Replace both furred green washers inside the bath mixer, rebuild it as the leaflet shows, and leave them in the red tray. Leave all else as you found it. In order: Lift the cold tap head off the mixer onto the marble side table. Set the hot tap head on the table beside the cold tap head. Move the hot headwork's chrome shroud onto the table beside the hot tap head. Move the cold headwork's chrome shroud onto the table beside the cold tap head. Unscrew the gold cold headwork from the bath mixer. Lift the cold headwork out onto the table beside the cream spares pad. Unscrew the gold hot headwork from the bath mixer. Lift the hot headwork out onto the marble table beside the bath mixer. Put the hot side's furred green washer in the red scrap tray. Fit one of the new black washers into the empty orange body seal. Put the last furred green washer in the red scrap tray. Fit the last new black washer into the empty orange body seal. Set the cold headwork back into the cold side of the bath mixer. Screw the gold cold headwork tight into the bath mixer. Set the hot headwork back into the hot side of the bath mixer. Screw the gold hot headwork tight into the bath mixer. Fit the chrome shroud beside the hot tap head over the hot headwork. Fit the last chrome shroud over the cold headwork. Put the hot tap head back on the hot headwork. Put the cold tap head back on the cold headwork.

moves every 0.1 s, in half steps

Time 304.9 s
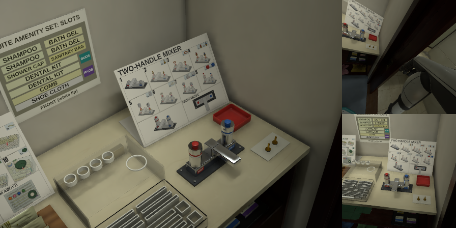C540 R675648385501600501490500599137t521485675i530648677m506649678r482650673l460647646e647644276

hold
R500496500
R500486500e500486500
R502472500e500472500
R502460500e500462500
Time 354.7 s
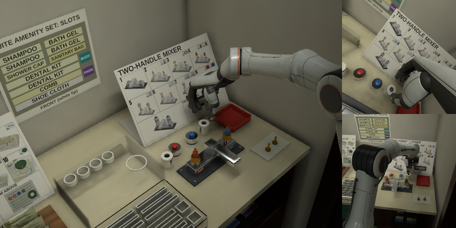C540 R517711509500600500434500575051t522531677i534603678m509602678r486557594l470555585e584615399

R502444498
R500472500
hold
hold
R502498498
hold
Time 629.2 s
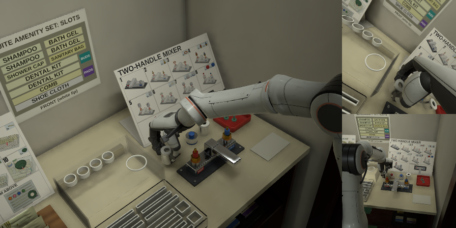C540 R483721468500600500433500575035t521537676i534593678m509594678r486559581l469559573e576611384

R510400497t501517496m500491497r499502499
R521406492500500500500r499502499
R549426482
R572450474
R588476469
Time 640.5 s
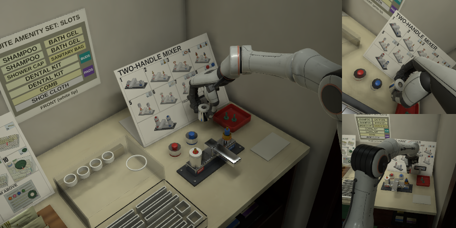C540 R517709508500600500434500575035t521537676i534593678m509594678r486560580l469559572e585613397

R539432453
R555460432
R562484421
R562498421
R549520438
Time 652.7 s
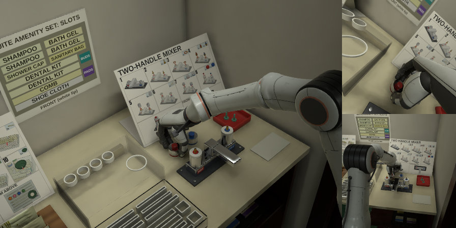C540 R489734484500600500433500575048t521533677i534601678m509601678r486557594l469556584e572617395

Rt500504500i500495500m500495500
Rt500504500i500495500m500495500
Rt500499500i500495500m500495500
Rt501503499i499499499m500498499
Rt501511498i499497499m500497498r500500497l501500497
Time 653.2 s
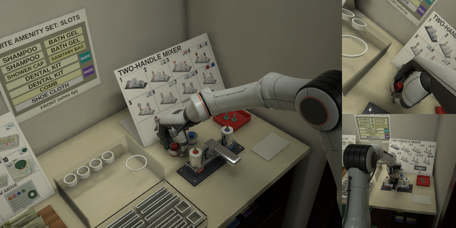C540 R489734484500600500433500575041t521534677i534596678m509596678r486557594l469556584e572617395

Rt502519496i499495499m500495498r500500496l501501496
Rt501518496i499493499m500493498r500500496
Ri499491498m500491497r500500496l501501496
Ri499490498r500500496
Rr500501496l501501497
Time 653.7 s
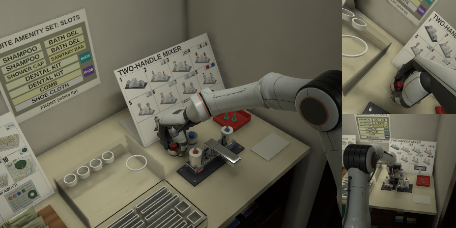C540 R489734484500600500433500575038t522537676i534596678m509596678r486557587l470557578e572617395

Ri499491498r500501496l500501497
R502494498
R500472498t501517496r499501496l500501497
R500446500
R500416500r499501497l500501498
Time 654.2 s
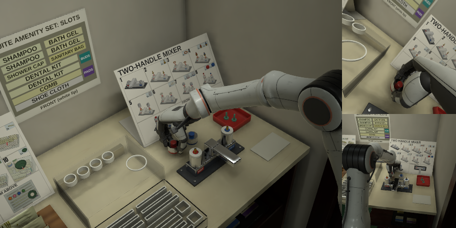C540 R489728484500600500434500575038t521537676i534596678m509596678r486559581l470559574e574615393

R504402498
R509394489r500502498
R520406474
R536432451
R553462430
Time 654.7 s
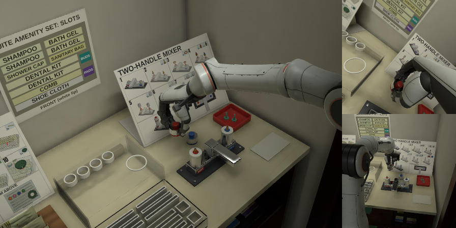C540 R493705478500600501434499575038t521537676i534596678m509596678r486560579l469559573e583608382

R562484417
R560496419
R549508436
R533514459
R517510481
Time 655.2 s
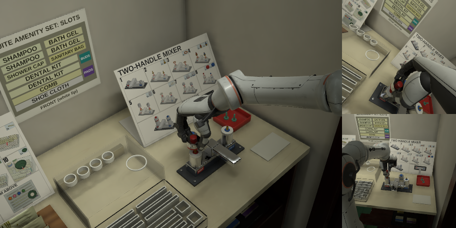C540 R506704460500600501434499575038t521537676i534596678m509596678r486560579l469559573e596604366

hold
hold
hold
R502500498
R502504498
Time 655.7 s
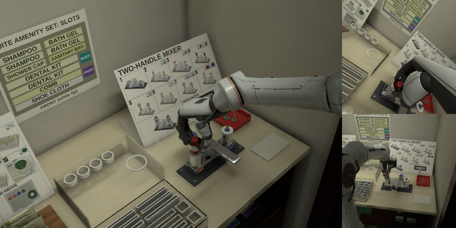C540 R507705460500600500434500575038t521537676i534596678m509596678r486560579l469559573e596604366

R502508500
R502510500
R502510500
R502510500
R502508500
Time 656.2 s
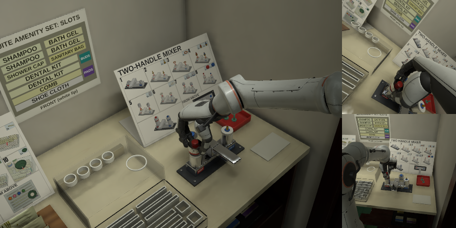C540 R507708460500600500433500575038t521537676i534596678m509596678r486560579l469559573e595604367

R502508500
R502510500
R500510498
R500508498
R502498500
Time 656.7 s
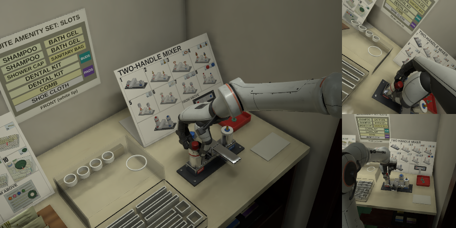C540 R507710460500600500433500575038t521537676i534596678m509596677r486560579l469559573e595604368

hold
hold
hold
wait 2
Rt501521495i498489497m500490497r500501500
Rt503533490i497483495m499484495r500501501
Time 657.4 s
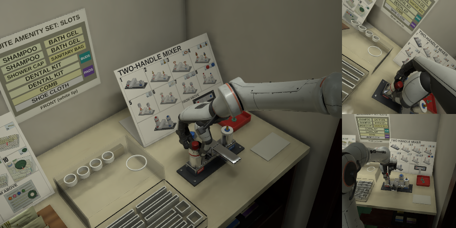C540 R507709460500600500433500575038t521537676i534596678m509596677r486560579l469559573e595604367

R502504498t503539487i497480494m499482493r499501500
R502508498t504540486i497480494m499481493
R502510500
R502514500
hold
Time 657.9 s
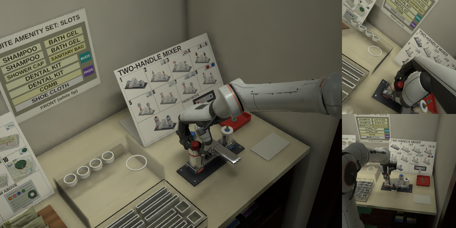C540 R507710460500600500433500575036t521538676i533594677m508594677r485561580l469559573e595604368

hold
hold
R500506500
R500500500
R502496500
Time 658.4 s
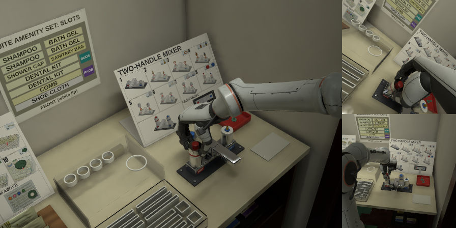C540 R507710460501600500433501575036t521538676i533595678m508594677r485561580l469559573e595604368

R502492500
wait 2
R502496498
R502498498t503530491i498484496m500486495
Rt501510498i499495499m500495499
Rt500499500i500501500m500501500
R502500500t500499500i500501500
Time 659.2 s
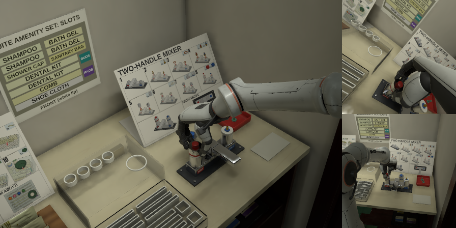C540 R507710460501600500433501575039t521536676i534597678m508596678r485561580l469559573e595604367

Rt500499500i500501500m500501500
Rt500498500i500502500m500502500
Rt500494500i500505500m500505500r500499502l500499502
Rt500491500i500509500m501509500r500500505l500500504
Rt501494500i500506500m501507500r500497508l501497507
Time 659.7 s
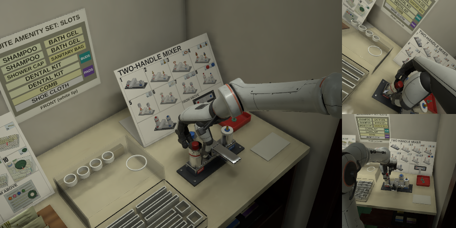C540 R507710460500600500433500575056t521528676i534605678m508604678r485560584l469559576e595604368

Rm501503500r500499504l501498504
Rr501496506l500499502
Rr501498505l500500502
hold
Rr500501502l501500502
Rr499501502l501500502
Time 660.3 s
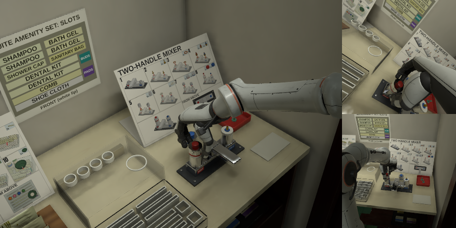C540 R507710460500600500433500575058t521527676i534606678m509606678r486557592l469557582e595604367

R500494498l501500502
R500470500l500500502
R500446504l500499502
R502436526
R502440552
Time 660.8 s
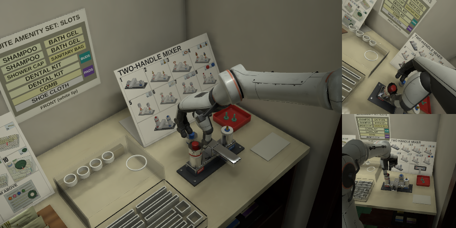C540 R507699464500600500433500575058t521527676i534606678m509606678r486557594l469556585e596604366

R502464580
R502486600
R500502608
R500506606
R501524598
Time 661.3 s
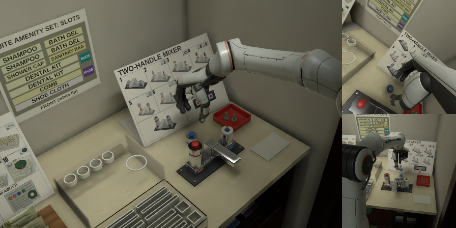C540 R507697490501600499433502574058t521527676i534606678m509606678r486557594l469556585e587608383

R502548584
R502576558
R502592528
R503584508
R502560500
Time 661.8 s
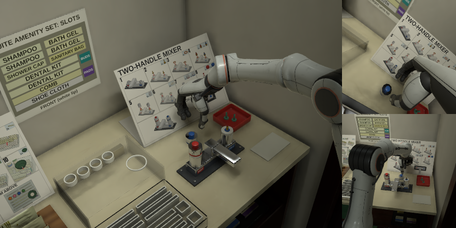C540 R507717501501600499433501574058t521527676i534606678m509606678r486557594l469556585e581615397

R502532496
R502510496
hold
hold
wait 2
R500498498
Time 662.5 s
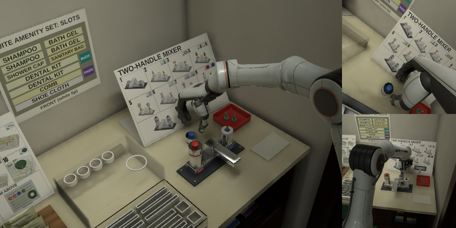C540 R507720501501600500433500575058t521527676i534606678m509606678r486557594l469556585e580615398

hold
hold
hold
R495516490
R493534483
R493544484
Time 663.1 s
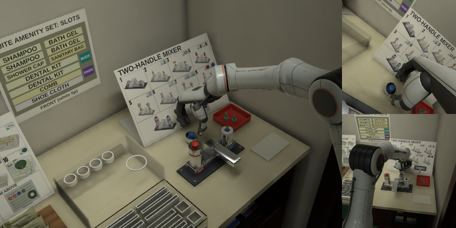C540 R506724499501600500433501575058t521527676i534606678m509606678r486557594l469556585e579616398

R497542492
R502542496
R502536498
R502520500
hold
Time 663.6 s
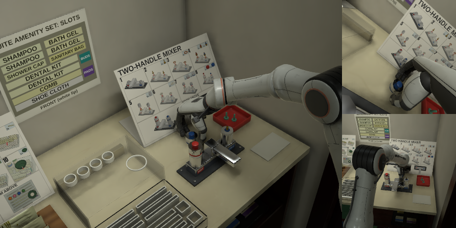C540 R505734499501600500433501575058t521527676i534606678m509606678r486557594l469556585e577618401

hold
hold
Rt500503500i500497500m500497500
Rt500505500i500494500m500494500
hold
Rt500504500i500494500m500494500
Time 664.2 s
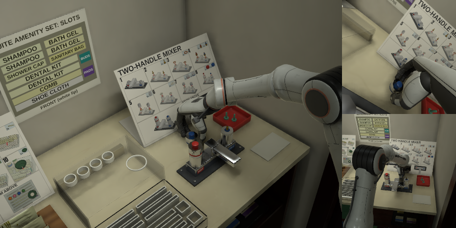C540 R505734499501600500433500575048t522531676i534601678m509600678r486557594l469556585e577618401

Rt500503500i500494500m500494500
Rt500504500i500494500m500494500
Rt500504500i500499500m500494500
Rt500499500m500494500
Rt500504499i499496499m500498499
